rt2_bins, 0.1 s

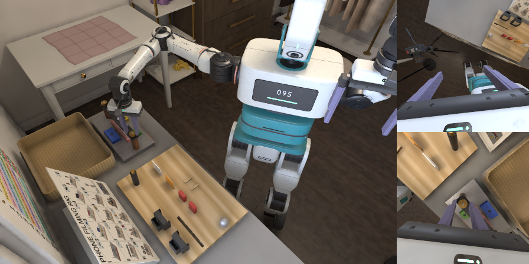R 230 -588 139, 0 0 -100, 18 -98 0, 39. L 325 183 536, 0 0 -100, 0 -100 0, 128. Base. Camera 915 -40 1052, -63 -22 -75, -32 95 -1

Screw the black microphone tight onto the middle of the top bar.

0 131 130 138 128 128 136 177 128 128 128 128 128 128 0 128 128 128
